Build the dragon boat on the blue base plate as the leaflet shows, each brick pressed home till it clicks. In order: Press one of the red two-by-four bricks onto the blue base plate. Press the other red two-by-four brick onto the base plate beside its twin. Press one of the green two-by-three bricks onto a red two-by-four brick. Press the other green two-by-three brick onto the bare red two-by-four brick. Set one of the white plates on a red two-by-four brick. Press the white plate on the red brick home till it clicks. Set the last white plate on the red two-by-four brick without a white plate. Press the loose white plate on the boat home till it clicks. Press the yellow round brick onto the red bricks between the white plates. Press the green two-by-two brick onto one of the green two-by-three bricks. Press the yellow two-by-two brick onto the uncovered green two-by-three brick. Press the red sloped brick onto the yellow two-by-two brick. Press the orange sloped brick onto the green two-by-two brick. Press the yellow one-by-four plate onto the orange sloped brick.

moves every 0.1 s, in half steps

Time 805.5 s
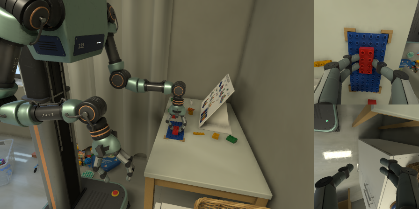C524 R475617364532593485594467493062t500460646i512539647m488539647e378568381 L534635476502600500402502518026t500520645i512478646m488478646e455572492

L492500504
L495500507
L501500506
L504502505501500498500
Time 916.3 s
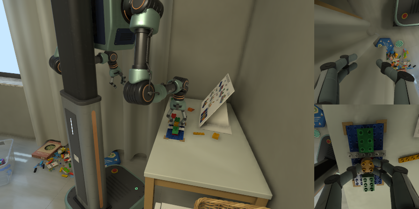C524 R535630484502600502598499481022t500480645i512520646m488518646e487563420 L435609582515594532430533437044t500531645i512470647m488470647e370561507

R493502500
R496504499
R500506500
R501506498
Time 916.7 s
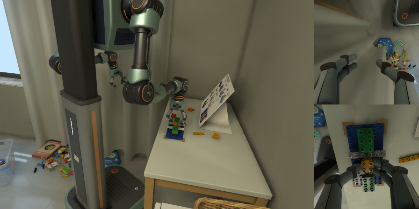C524 R535630484502600502598498481022t500480644i512520646m488518646e486563420 L435609582515594532430533437044t500531645i512470647m488470647e370561507

hold
hold
R501512498
R500520497
R498524499
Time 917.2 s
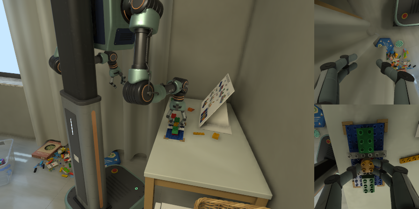C524 R535631484502600502598498481021t500480644i512520646m488518645e486564420 L435609582515594532430533437044t500531645i512470647m488470647e370561507

R498524499
R501526498
R501524498
R501518498
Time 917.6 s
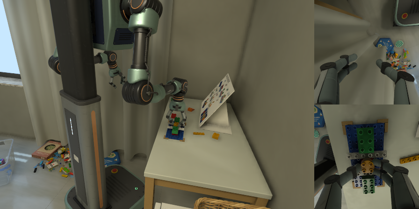C524 R535631484503600502598498481021t500481644i512520645m488518645e486564420 L434609581516593532430533437044t500531645i512470647m488470647e370561507

R501512498t500523490i500481494
R501508498
R501504498
hold
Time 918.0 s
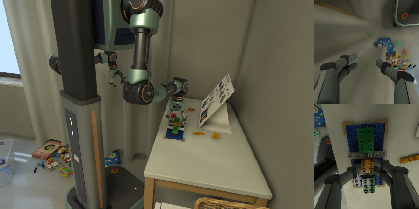C524 R535631484502600502598498481021t500481644i512520646m488518645e486564420 L435609582515594532430533437044t500531645i512470647m488470647e370561507

hold
R500500500t500518493i500485495m500487496
R500498500t500506498i500495499m500495499
R501498498t500499500i500501500m500501500
R500496500t500498500i500502500m500502500
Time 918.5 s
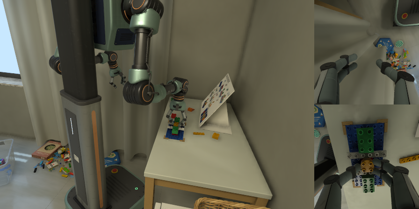C524 R535631484502600502598499481025t500478645i512522646m488520646e486564420 L435609582515594532430533437044t500531645i512470647m488470647e370561507

R498480499t500498500i500503500m500503500
R500462503t500497500i500504500m500504500
R510446514505502496500t500487500i500512500m500513500
R518440533510504493500t500484501i500515501m500516501
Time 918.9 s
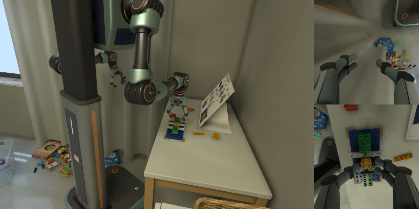C524 R536622486504600504598497480041t500470645i512530646m488528646e488563419 L435609582515594532430533437044t500531645i512470647m488470647e370561507

R529456555513506489500i500512500
R541478573514506488500t500493500m500508500
R549496584516504487500t500497500
R549506586516504487500i500501500m500502500
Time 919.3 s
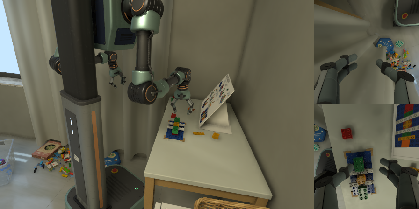C524 R545618502512598514597491476061t500461645i512539646m488538646e489566429 L435609582515594532430533437044t500531645i512470647m488470647e370561507

R547512585516506487500
R547512582515506489500
R544510580515504489500
R542508576513504489500
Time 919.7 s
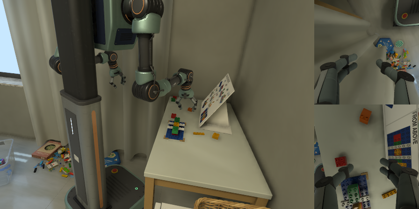C524 R555621519521595524595487471062t500460646i512539646m488539647e492569443 L435609582515594532430533437044t500531645i512470647m488470647e370561507

R535504562511504491500
R525498545509502494500
R512496521
R504496505501500498500
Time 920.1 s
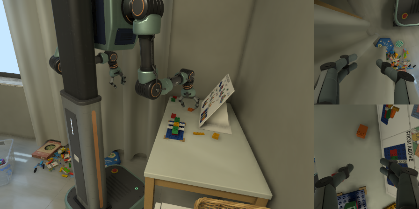C524 R560621528524593528594485469062t500460646i512539646m488539647e495569451 L435610582515594532430533437044t500531645i512470647m488470647e370561507

hold
hold
B500500501
B502501509
B506502525
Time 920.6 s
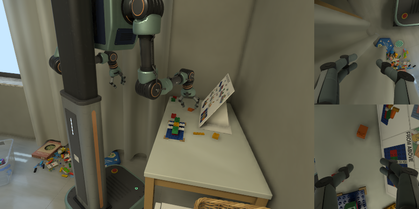C524 R560621528524593528594485470062t500460646i512539646m488539647e495569452 L435609582515594532430533437044t500531645i512470647m488470647e370561507

B511504542
B515505556
B517507565
B517507568
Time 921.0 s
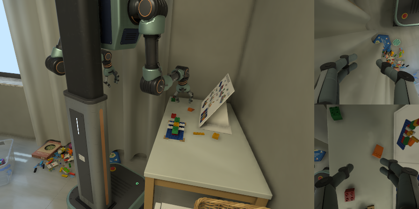C524 R552621553520593531598485485062t500460646i512539646m488539647e499569467 L420609586510594534441533427044t500531645i512470647m488470647e367561502

B517507566
B514505557
B511504547
B507503530
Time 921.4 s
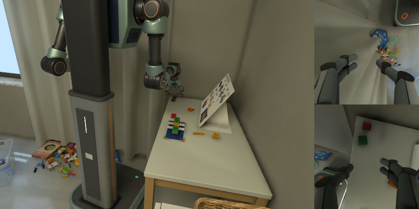C524 R539621578514593534599484501062t500460646i512539646m488539647e501569484 L402610589504594535454533418044t500531645i512470647m488470647e365561497

hold
hold
hold
hold
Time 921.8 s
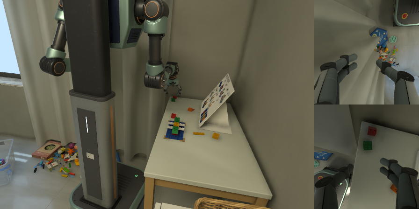C524 R536621581513593534599484503062t500460646i512539646m488539647e501569486 L400609589504594535456533417044t500531645i512470647m488470647e365561496

hold
hold
hold
hold
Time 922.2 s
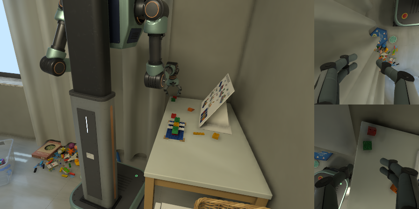C524 R537621581513593534599485503062t500460646i512539646m488539647e501569486 L400610589503594535456533417044t500531645i512470647m488470647e365561496

R500498500
R502500514493500503500
R506502533487502505500
R511502557479504509500
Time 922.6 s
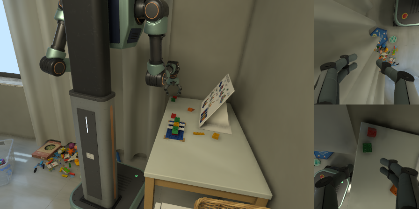C524 R537622586511595528599487503062t500460646i512539646m488539647e503568493 L400609589503594535456533417044t500531645i512470647m488470647e365561496

R513502568471504514500
R513508565468502514500
R510518549469502512500
R505526528476502510500
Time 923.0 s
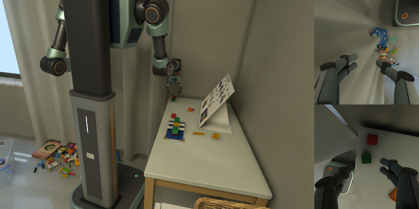C524 R540625598502600506600498503062t500460646i512539646m488539647e511560517 L400610589503594535456533417044t500531645i512470647m488470647e365561496

R501528508483502507500
R500522497
R500508497497500500500
hold
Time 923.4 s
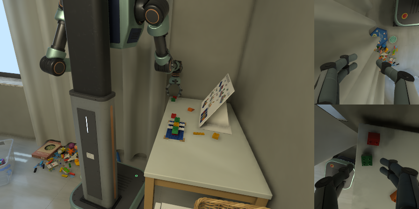C524 R540629598500600500600500503062t500460646i512539646m488539647e513555524 L400609589503594535456533417044t500531645i512470647m488470647e365561496

R500498500
hold
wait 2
R501516498t500505500i500495500m500495500
R501532498
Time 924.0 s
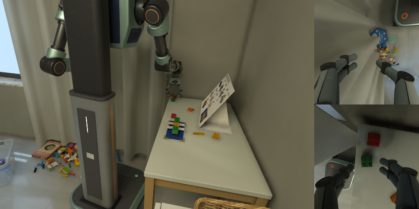C524 R540631598500600500600500503057t500462646i512537647m488537647e513555525 L400609589503594535456533417044t500531645i512470647m488470647e365561496

R498540499t500505500i500495500m500495500
R498536499t500505500i500495500m500495500
R498522499t500505500i500495500m500495500
Rt500505500i500495500m500495500
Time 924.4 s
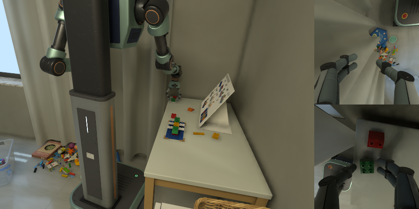C524 R540638598500600500600500503046t500468646i512531647m488531647e514553528 L400609589503594535456533417044t500531645i512470647m488470647e365561496

Rt500505500i500495500m500495500
Rt500505500i500495500m500495500
Rt500505500i500495500m500495500
R501498498t500505500i500495500m500495500
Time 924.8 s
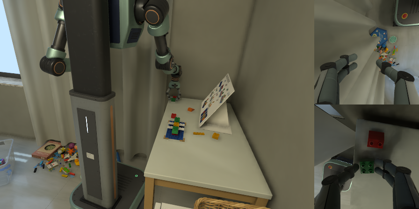C524 R540638598500600500600500503034t500474646i512525647m488525647e514553527 L400609589503594535456533417044t500531645i512470647m488470647e365561496

Rt500505500i500495500m500495500
Rt500505500i500495500m500495500
Rt500501500i500498500m500498500
Rt500510497i500493498m500493498
Rt500519492i500486495m500486495
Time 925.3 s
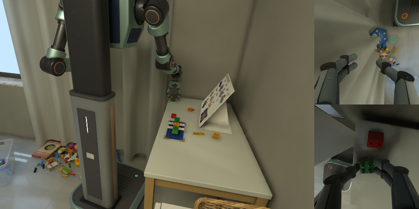C524 R540638598500600500600500503027t500478646i512522647m488522647e514553528 L400609589503594535456533417044t500531645i512470647m488470647e365561496

Rt500526488i500480493m500480493
Ri500481493
Ri500480493m500480493
R498494499
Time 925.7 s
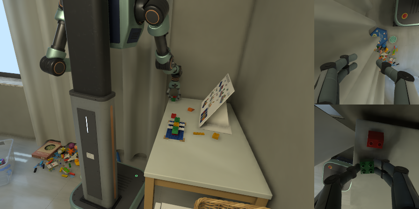C524 R540638598500600500600500503025t500479645i512522646m488522646e514553528 L400609589503594535456533417044t500531645i512470647m488470647e365561496

R498476499
R499454494503500500500
R500432486505498496500
R499420474509498494500
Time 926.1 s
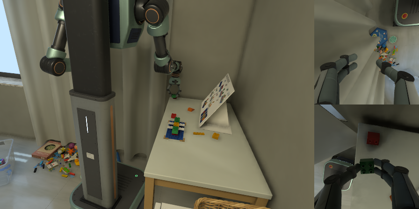C524 R540627597502600503600498504025t500479645i512522646m488522646e513557523 L400610589503594535456533417044t500531645i512470647m488470647e365561496

R495424455510496493500
R495438430511496491500
R495456411513494492500
R495474393514494490500
